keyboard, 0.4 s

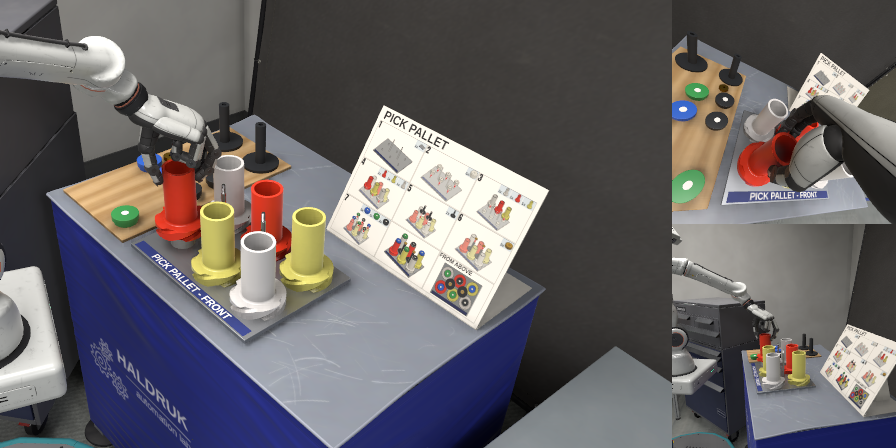R -261 868 1340, 1 100 0, 92 -1 39, 57, tips 21 27 177, 34 104 178, 8 105 178, -15 61 79, -31 59 72. Base. Camera 1053, 4 59 81, 100 -6 0

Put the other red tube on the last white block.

> d1 s2 x15
